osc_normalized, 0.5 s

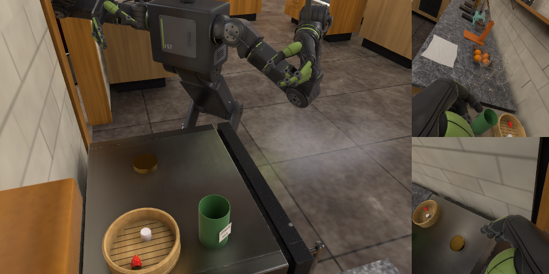R 351 -52 342, 8 78 -62, 86 -37 -36, 96, tips 15 -12 123, 21 106 124, 4 106 125, -13 107 122, -28 104 102. L 409 480 339, 71 -56 -43, -55 -82 15, 26, tips 15 -19 124, 15 -75 125, 6 -44 74, -10 -40 66, -21 -39 60. Camera 1049 650 640, -70 -39 -60, -48 87 0

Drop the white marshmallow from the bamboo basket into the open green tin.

[0.005, -0.001, -0.001, 0.000, 0.000, 0.000, -1.00, 0.000, 0.000, 0.000, 0.000, 0.000, 0.000, 0.000, 0.000, 0.000, 0.000, 0.000, 0.000, 0.000, 0.000, 0.000, 0.607, -0.172, -0.366, -0.087, 0.169, -0.222, 0.47, 0.000, 0.000, 0.000, 0.000, 0.000, 0.000, 0.000, 0.000, 0.000, 0.000, 0.000, 0.000, 0.000, 0.000, 0.000]
